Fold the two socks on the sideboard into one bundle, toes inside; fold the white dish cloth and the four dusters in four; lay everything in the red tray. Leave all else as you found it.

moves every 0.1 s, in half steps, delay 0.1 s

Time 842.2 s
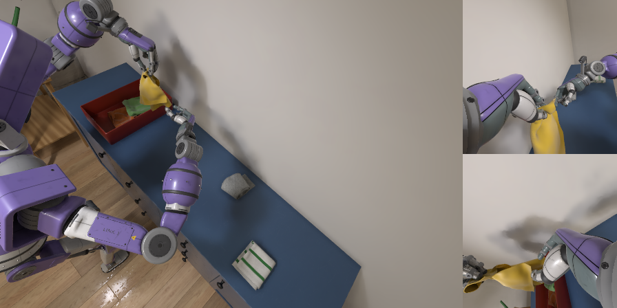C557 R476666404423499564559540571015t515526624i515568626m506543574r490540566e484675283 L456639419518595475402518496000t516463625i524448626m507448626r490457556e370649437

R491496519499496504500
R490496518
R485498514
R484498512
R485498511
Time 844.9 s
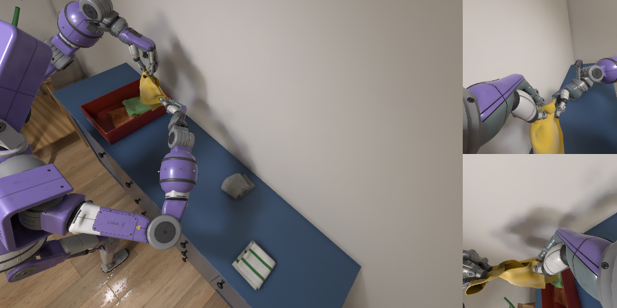C557 R468664412422497563556542571000t515538626i517553626m506543574r490540566e485675291 L456639419518595475402518496000t516463625i524448626m507448626r490457556e370649437

Rt502523491i503479491m500500497r500500497
Rt502529489i504476489m500500497
Rt502529489m500500497r500500497
Rm500500497r500500497
Rm500500497
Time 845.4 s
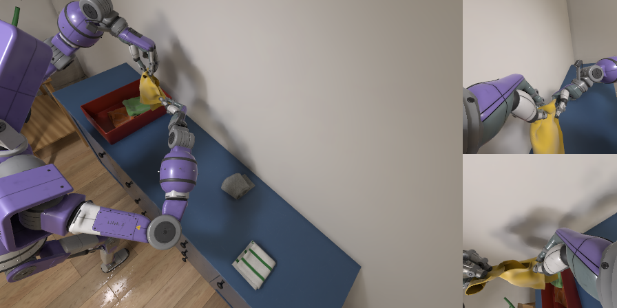C557 R468664412422497563556542571000t515538626i517552626m506543571r490540563e485675291 L456639419518595475402518496000t516463625i524448626m507448626r490457556e370649437

Rm500500497r500500497
Rm500500497r500501497
Rm500500497
Rm500500497r500501498
Rr500501498
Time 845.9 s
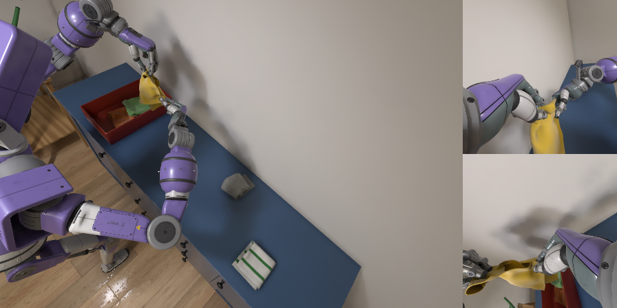C557 R468664412422497563556542571000t515538626i517552626m506543565r490541558e485675291 L456639419518595475402518496000t516463625i524448626m507448626r490457556e370649437

R503498500498498496500m500501498 L499502502500498500500
R510490495497496485500r500501499 L496506502496496499500e486500507
R516480490497496476500m500501499r500501499 L495510506493494499500e482508508
R518476489495498472500 L493512508493494499500
R519478490495498472500 L493512505492494501500
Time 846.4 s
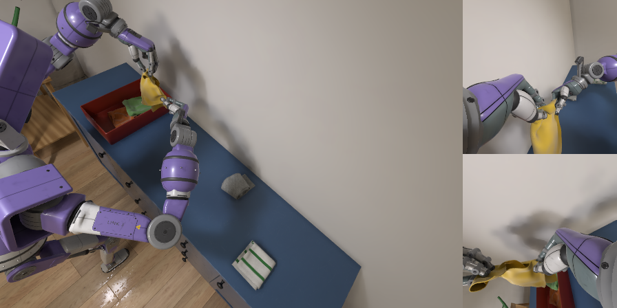C557 R470662411421506561559537572000t514539626i517552626m506544563r490542556e486673292 L455640419519594473402518493000t516463625i524448626m507448626r490457556e368650438

R519480490495496472500 L495512506492494501500
R516480490495496472500e503474503 L495512506493494499500
R515480492497496473500e503474503 L495512506493494499500
R515476492495496472500 L495512506490492499500
R514476496494498471500 L496516505489492498500
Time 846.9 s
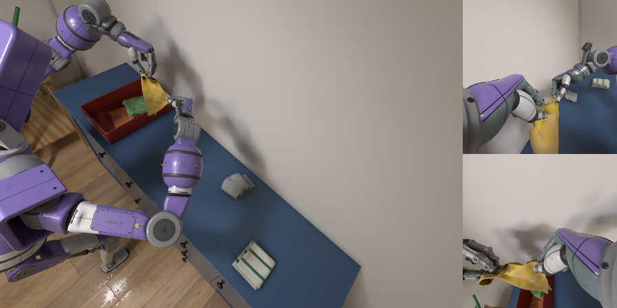C557 R475657408424529558565524573000t514539626i517552626m506545563r490543555e487666292 L454643420522592467403518486000t515463625i524448626m507448626r490457556e365653440

R510472501493502468500 L497516500490492496500
R507474504492502469500 L497516500490492496500
R507472504492500469500 L497516500489492498500
R509474502492500469500 L500518500489492498500
R509474502492502469500 L500518500487492497500
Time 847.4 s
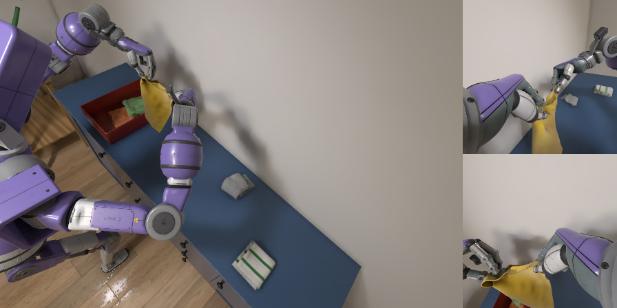C557 R478651408437556555569508572000t514539625i517552626m506545563r490543555e488658298 L453648421527587459405518476000t515463625i524448626m507448626r490457556e361660442

R509474502492502469500 L497516500487494497500
R506472502492502469500 L497516500490492496500
R506474502492500469500 L497516500490492496500
R509472502491502468500 L500518500487492497500
R506472505488504468500 L506520500484492497500
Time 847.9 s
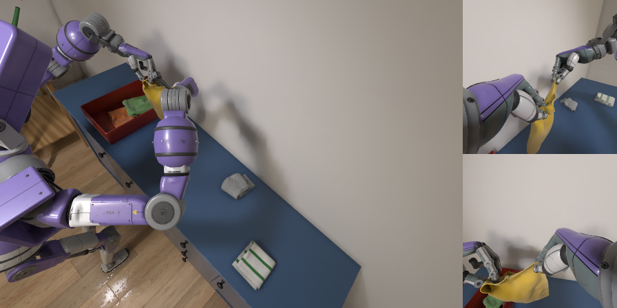C557 R481645408454573551570494571000t514539626i517552626m506545563r490543555e487652302 L453651420533582453407518468000t515463625i524448626m507448627r490457556e358665442

R503472508488506468500 L511520499484492497500t503473489
R502470510488508468500e491456526 L513520498484492497500
R503472508487508470500e489456525 L513520498485492495500
R503470508488506468500 L513522498484490497500
R502470510486506467500 L513522498484490497500
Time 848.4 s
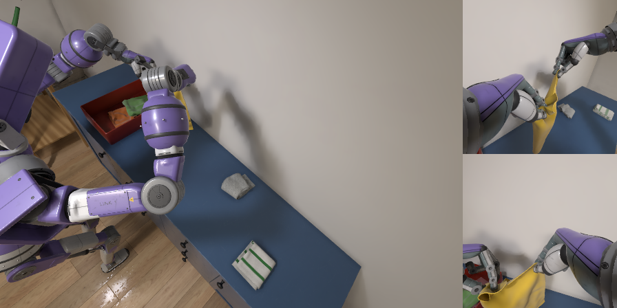C557 R482639411483589542570481569000t514538626i517552626m506545563r490543555e485640311 L457656419541571443411517457000t515462625i524448626m507447627r490457556e356673441

R502472510486508467500 L513524498484492497500
R502474507490506472500 L510520498487494497500
R502480504495504485500 L504514498493496499500
hold
hold
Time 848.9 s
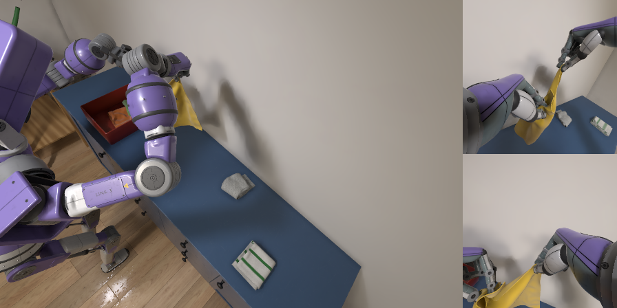C557 R482635413505594533568473569000t513537626i517551626m506545563r490543555e482633317 L460658418547563438415515450000t514461625i524447626m507446627r490457556e356677440

hold
hold
hold
hold
L499510502
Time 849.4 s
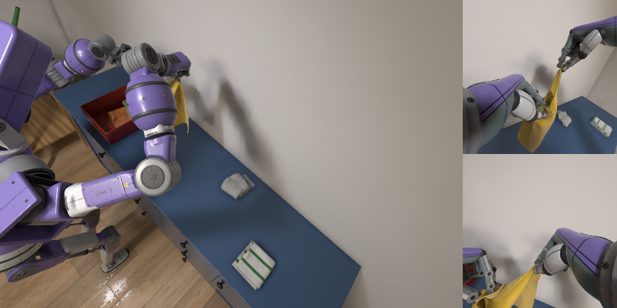C557 R482634413505594533568473568000t512537626i517550625m506545563r490543555e482633317 L460658418547563438415515450000t514461625i524447626m507446627r490457556e356678440

hold
hold
hold
hold
hold
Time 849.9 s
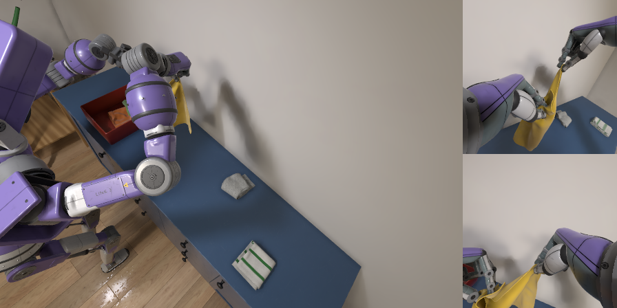C557 R482634413505594533568473568000t512537626i517550625m506545563r490543555e482633317 L460658418547563438415515450000t514461625i524447626m507446627r490457556e356678440

hold
hold
hold
hold
hold
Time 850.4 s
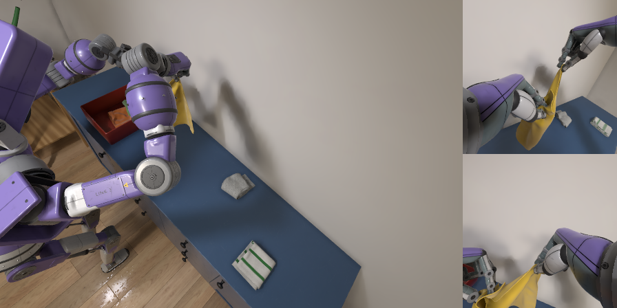C557 R482634413505594533568473568000t512537626i517550625m506545563r490543555e482633317 L460658418547563438415515450000t514461625i524447626m507446627r490457556e356678440

hold
hold
hold
hold
hold
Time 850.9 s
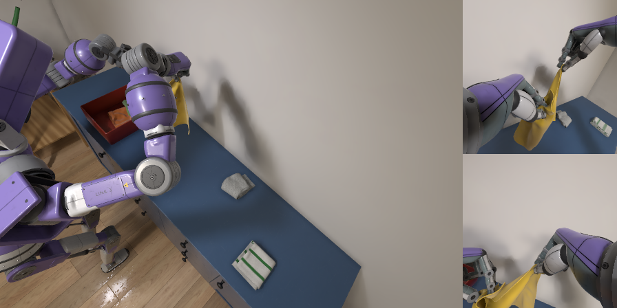C557 R482634413505594533568473568000t512537626i517550625m506545563r490543555e482633317 L460658418547563438415515450000t514461625i524447626m507446627r490457556e356678440

L500506500t503477490i497511495m498514492
L501504498t502490495i498502498m499503496r500501504
L501502498t501507499i500486501m499490498r500501506
R504494498 L503502500t501515500i500489499m499485499r500502509
L503500500t500519501i499486499m499486499r500502507
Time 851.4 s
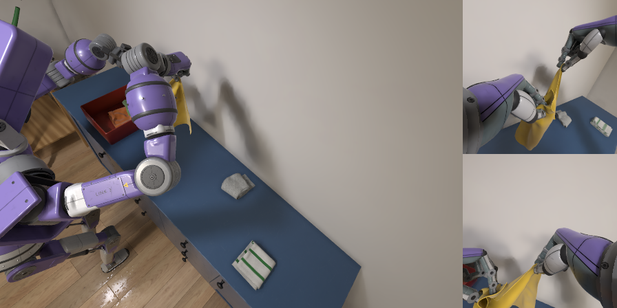C557 R482634413505594533568472568000t512537626i517550625m506545563r490543555e482633317 L461658418547563438415515450002t515460623i524443626m507442626r490458559e357677440

L504494498t500511501i499492499m499492500
L504494498i499496500m499498499
L506496500m500501500
L506496500t500499500
L504496498
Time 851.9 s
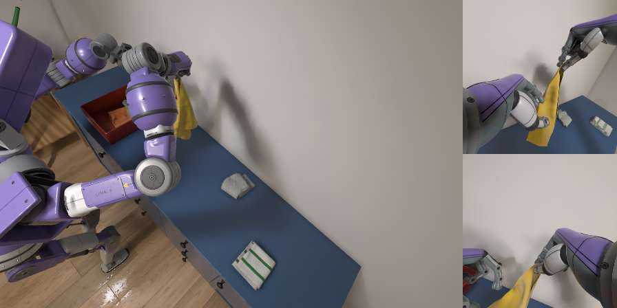C557 R483633412505594534568472568000t512537626i517550625m506545563r490543555e482633316 L462657418546564438414514450031t515477625i523430625m506430625r490460566e358676440

hold
L500498500
hold
hold
Ri504480490
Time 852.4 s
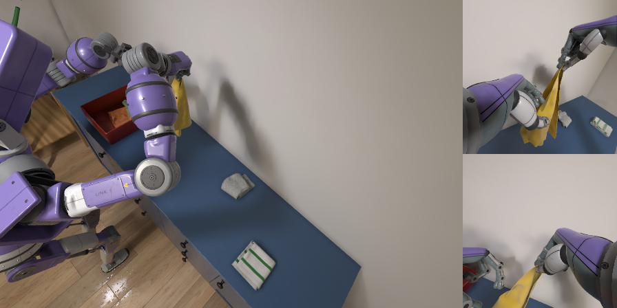C557 R483634412505594534568472568000t509542624i518547624m506545563r490543555e482633316 L462657418546564438414514450030t515476625i523430625m506431625r490460566e359676440

hold
L499500502
L488500508496498499500
L477500514493496499500
L474500517493494499500
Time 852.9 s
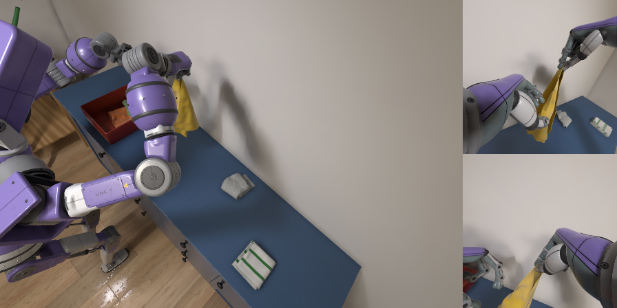C557 R483634412505594534568472568000t509542624i517547624m506545563r490543555e482633316 L461657418547563438415514449030t515476625i523430625m506431625r490460566e358676440

L474500517493494499500
L474500517493496499500
L474500517492496501500
L474500517492496501500
L474502517491494498500
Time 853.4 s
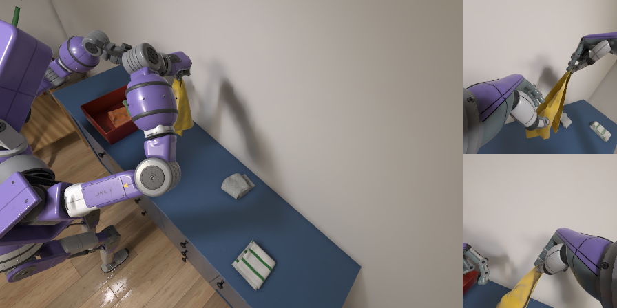C557 R483634412505594534568472568000t509542624i517547624m506545563r490543555e482633316 L454657423550558436417510444030t515476625i523430625m506431625r490460566e350679441

L476518516490494496500
L475532513490492496500
L475538513490492496500
L475540513489492498500e453524493
L478538513489492498500e454520492
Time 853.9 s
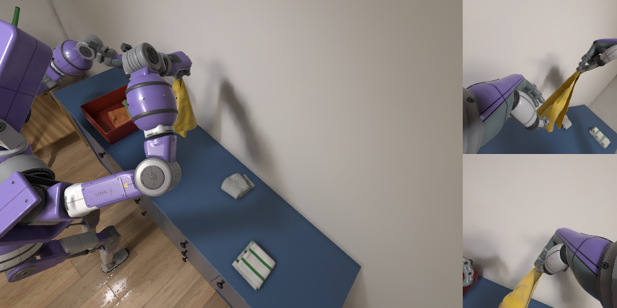C557 R483634412505594534568472568000t509542624i517547624m506545563r490543555e482633316 L448662427556551435422507438030t515476625i523430625m506431625r490460566e340684440

L477538512487492497500
L475538513488492495500
L475540513490492496500
L475540513489490498500
L480534511489492498500
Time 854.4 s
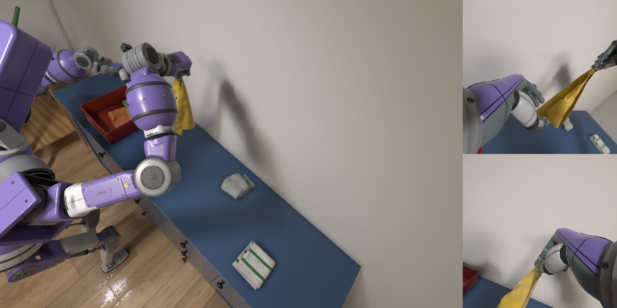C557 R483634412505594534568472568000t509542624i517547624m506545563r490543555e482633316 L441673431564541435428502431030t515476625i523430625m506431625r490460566e325691436

L489520506494496498500
hold
hold
L500500500
hold
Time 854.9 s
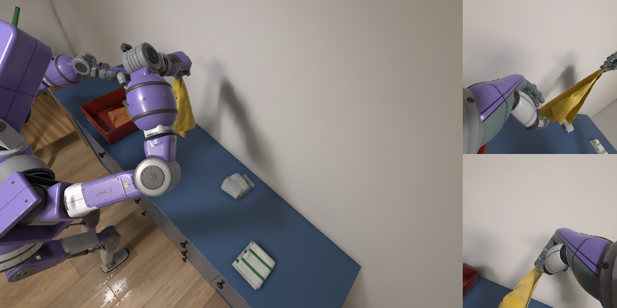C557 R483634412505594534568472568000t509542624i517547624m506545563r490543555e482633316 L439677432566537435430501429030t515476625i523430625m506431625r490460566e323693435

hold
hold
hold
hold
hold
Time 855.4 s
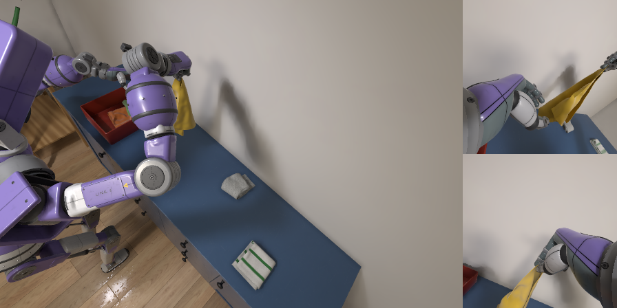C557 R483634412505594534568472568000t509542624i517547624m506545563r490543555e482633316 L439677432566538435430500429030t515476625i523430625m506431625r490460566e323693435

hold
hold
hold
hold
R500500500500498500500 L503500500
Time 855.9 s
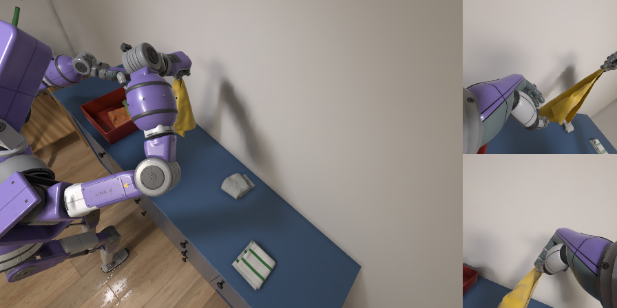C557 R483634412505594534568472568000t509542624i517547624m506545563r490543555e482633316 L439677432566538435430500429030t515476625i523430625m506431625r490460566e323693435

R498500496500484497500 L513506498498508499500
R495500493498472493500 L524514497497516497500
R494502492498466493500 L530516496497518497500
R494500492498466493500 L530516496498518499500
R492500491499464492500 L530516496498518499500
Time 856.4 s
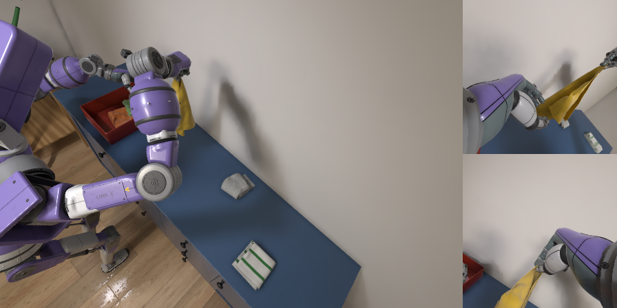C557 R482634411503594533554470579000t509542624i517547624m506545563r490543555e483636314 L443679431560536429424500436030t515476625i523430625m506431625r490460566e328695435

R491500492499466492500e504508483 L530514496498518499500
R494500492500470494500 L527514497498516499500
R495500493500472494500 L527512494498514499500
R494502495501474496500 L527512494497514500500
R494500495501474496500t509524491 L528512495497514500500
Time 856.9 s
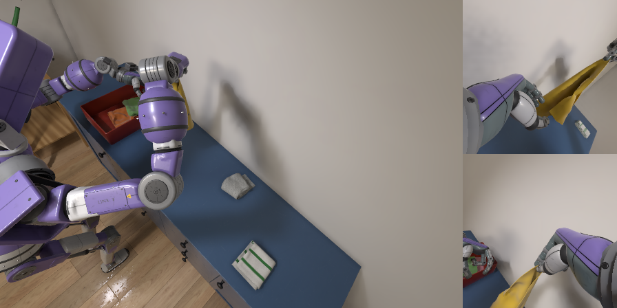C557 R480634409500594533526468591000t508542624i517547624m506545563r490543555e485639310 L450682430548534419414500449030t515476625i523430625m506431625r490460566e340698434

R495500493501474496500 L528512495498512499500
R495500493502474494500 L527512494498512499500
R494500495502474494500t509524491 L527512494498514499500
R494500495501476496500 L524510494498512499500
R497502497500486497500 L515506495498508499500
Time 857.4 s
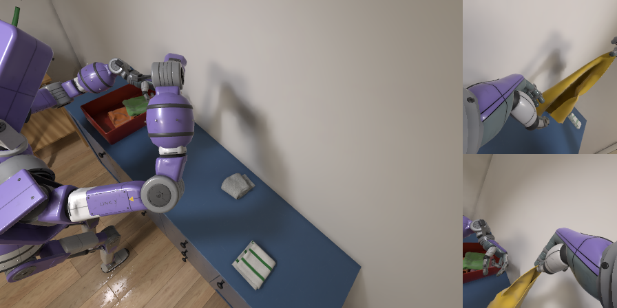C557 R478633407496594534499465594000t508542624i517547624m506545563r490543555e486643310 L458686428536531412408500462030t515476625i523430625m506431625r490460566e354698432

R498500499t509524491
L500500500
hold
hold
hold
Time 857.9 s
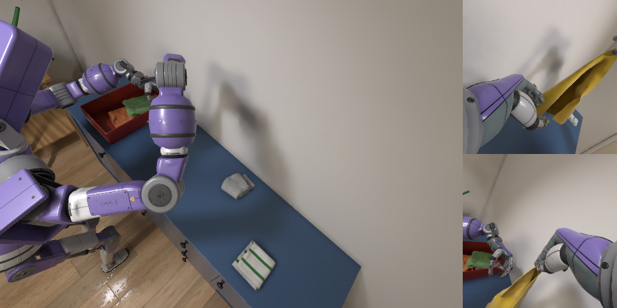C557 R477634407495594534495466594000t508543624i517547624m506545563r490543555e486643310 L459686427534531411407501464030t515476625i523430625m506431625r490460566e355698432

hold
hold
hold
hold
hold
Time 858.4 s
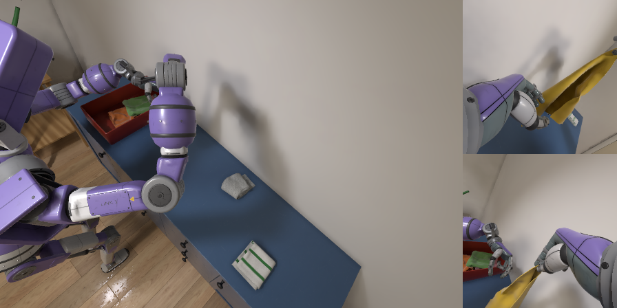C557 R477634407495594534495466594000t508543624i517547624m506545563r490543555e486643310 L459687427535531411407501464030t515476625i523430625m506431625r490460566e355698432

hold
hold
hold
hold
hold
hold
